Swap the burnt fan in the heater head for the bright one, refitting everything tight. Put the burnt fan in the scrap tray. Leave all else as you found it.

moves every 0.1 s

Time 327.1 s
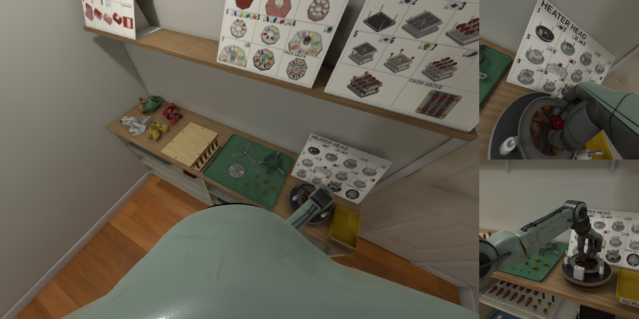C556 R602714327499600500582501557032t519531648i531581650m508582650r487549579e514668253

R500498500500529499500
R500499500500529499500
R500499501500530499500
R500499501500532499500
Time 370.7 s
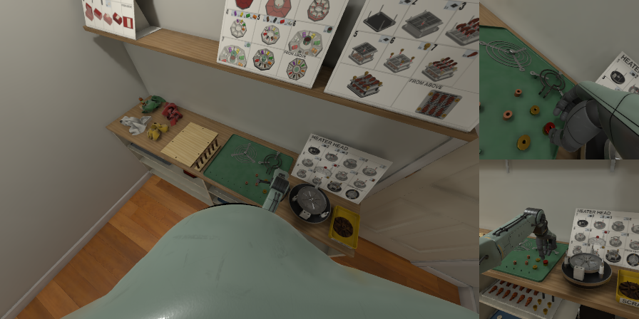C556 R555723353500600500543500590030t520532648i531581650m508581649r487548579e504669248

hold
hold
R501505500
R501511500
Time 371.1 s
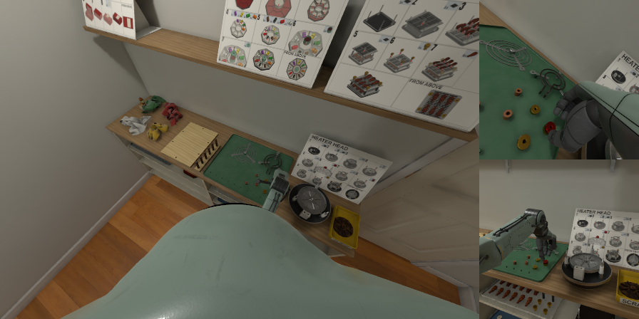C556 R555724353500600500543500590033t520530648i531582650m508582650r487548580e504669248

R501515500
R500516499
R500514499
R500511500
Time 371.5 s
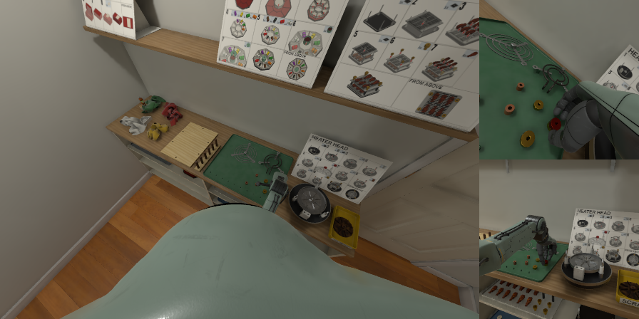C556 R555731352500600500543500590033t520530648i531582650m508582650r487548580e504669248

R500506500
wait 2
R500500500
Rt500501500m500499500
Rt500504500i500496500m500495500
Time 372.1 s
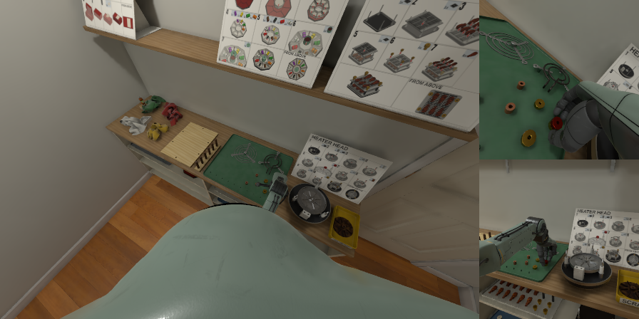C556 R555732352500600500543500590032t520531648i531582650m508582650r487548580e504669248

Rt500505500
Ri500496500m500495500
Rt500503500i500496500m500495500
Rt500503500i500496500m500495500
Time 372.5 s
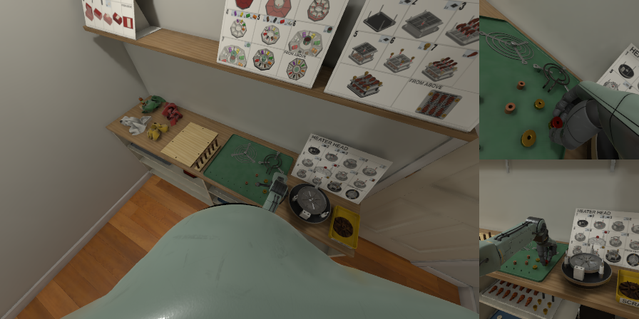C556 R555732352500600500543500590022t520535649i531577650m508575650r487548580e504669248

Rt499500500i500496500m500495500
Rt500502500i500500499m500499500
Rt500508498i500498499m500497498r500500497
Rt501514496i499496498m500496497r500500496
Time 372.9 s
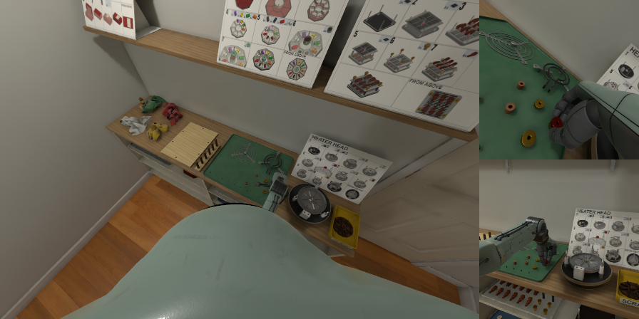C556 R555732353500600500543500590020t520536649i531576649m508574650r487548578e504669248

Rt501514496i499495499m500494497
Ri499493499m499493498r500500496
R500493500
R500484500m500493497r500500497
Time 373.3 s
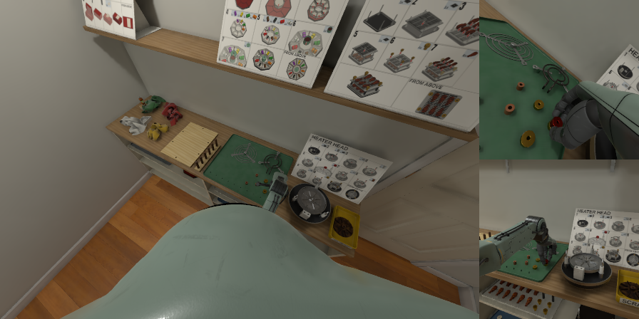C556 R555730352500600500543500590018t520537648i531575650m507574650r487549574e504669248

R503472499500498500500r500501497
R507462496500495500500
R515455492500489500500r500501497
R523452488499484500500
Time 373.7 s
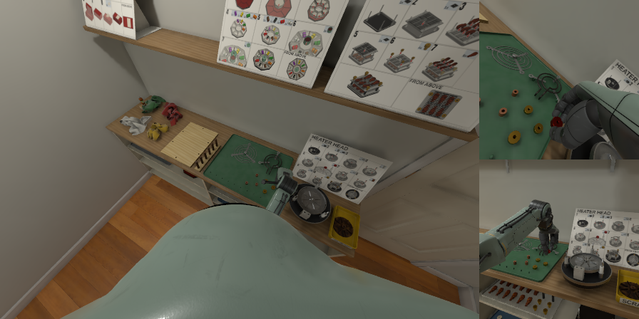C556 R560713350500600501532499595018t520537648i531575650m508573650r487550570e506669249

R529453485499479500500r500501497
R534456483499476501500
R538469481499474501500
R541484480499471500500r500501499
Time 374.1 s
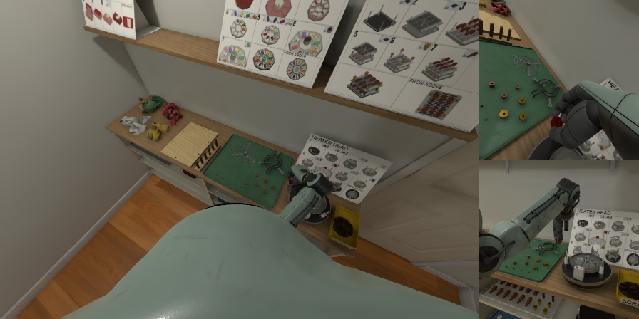C556 R574697342501600500495500600018t520537648i531575650m508573650r487551568e517667257

R543494478499469501500
R545498476500468501500
R545502476500469500500
R541503478499471500500
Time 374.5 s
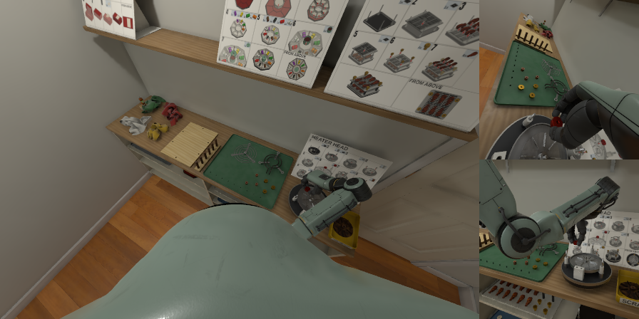C556 R593697332500600501451499587018t520537648i531575650m508573650r487551567e538660265

R535502482499476500500
R525500487499483500500
R514500492499489500500
R506500497
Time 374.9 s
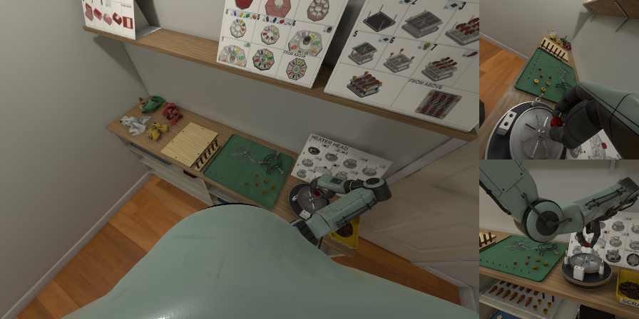C556 R603698327499600500432499573018t520537648i531575650m508573650r487551567e551652269

hold
hold
hold
hold
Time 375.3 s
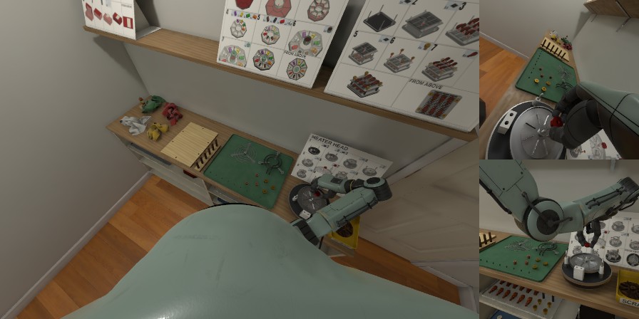C556 R603698327500600500432500573018t520537648i531575650m508573650r487551567e552652269

R500509499500499500500
R499519499
R499525500
R500526500
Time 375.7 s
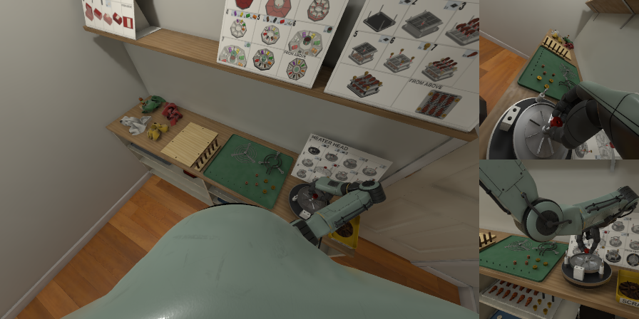C556 R603706327499600500431500572018t520537648i531575650m508573650r487551567e552652269

R500520500
R500513500
R500508500
R500506500
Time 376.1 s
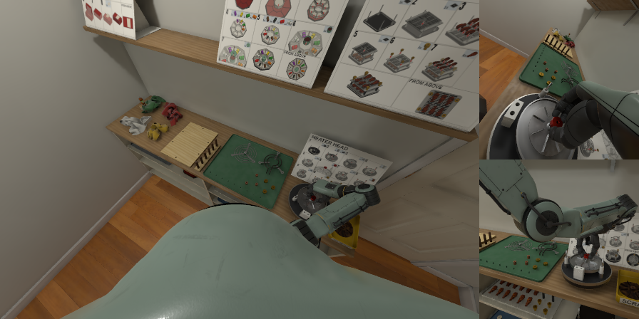C556 R603712327500600500431500572018t520537648i531575650m508573650r487551567e552652269

R500503500
hold
hold
R500501500
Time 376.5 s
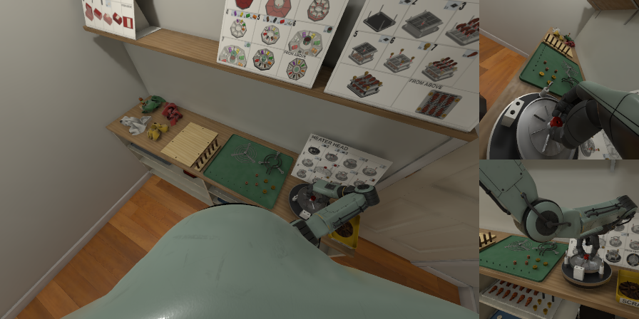C556 R603712327500600500431500572018t520537648i531575650m508573650r487551567e552652269

R500502500
R500502500
R500502500500502500500
R500501500500510500500t500512497m500494498
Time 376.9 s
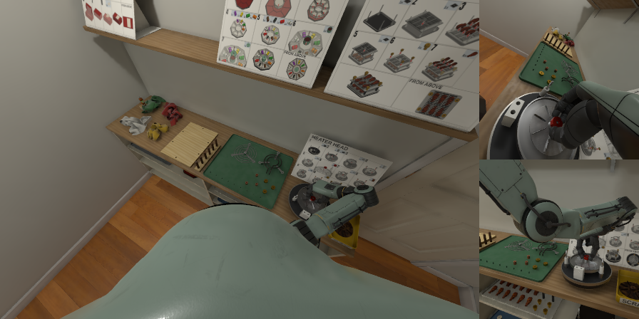C556 R603713327499600500433500575018t520537648i531575650m508573649r487551567e552653269

R500500500500519499500
R500501500500527499500
R500501500500534500500
R500501500500537500500
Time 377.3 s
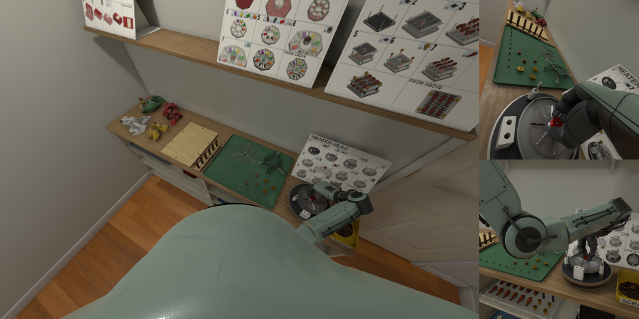C556 R603713327499600500471500596018t520537648i531575650m508573650r487551567e542659263

R500501500500537499500
R500501500500537499500
R500501500501537499500
R500501500501536499500
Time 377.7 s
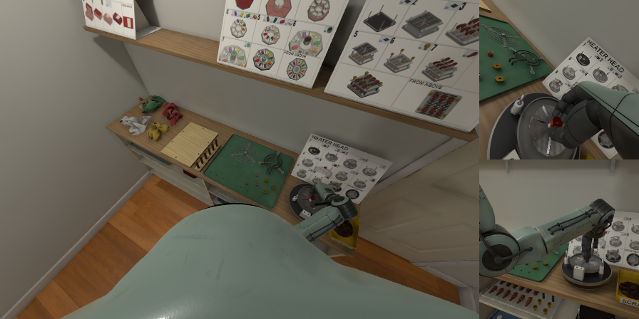C556 R603713327500600500526500596018t520537648i531574650m508573650r487551567e527666256

R500501500500534499500
R500501501500532500500
R500501501500530500500
R500501500500529499500
